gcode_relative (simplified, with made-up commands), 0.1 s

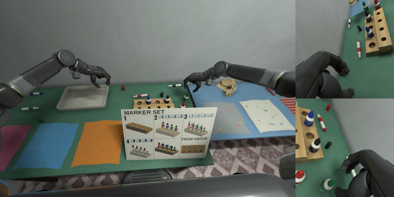R 547 -313 144, 0 0 -100, 71 70 0, 39, tips 15 20 124, 24 73 125, 6 74 125, -10 40 66, -21 39 59. L 562 223 204, 0 0 -100, -46 89 0, 34, tips 15 -22 124, 24 -71 125, 6 -71 125, -10 -40 66, -22 -40 59. Base. Head -4 52. Camera 68 -6 681, 61 -4 -79, -7 -100 0

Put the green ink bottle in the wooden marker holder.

T1 G91 G1 X0.9 Y-0.4 Z-4.8 A0.0 B0.0 C0.0 S34.0
T1 M100 (thumb) 0.1 1.1 0.1
T1 M100 (index) 0.0 -1.5 0.0
T1 M100 (middle) 0.0 -2.8 0.0
T2 G91 G1 X0.0 Y0.0 Z0.0 A0.0 B0.0 C0.0 S34.5
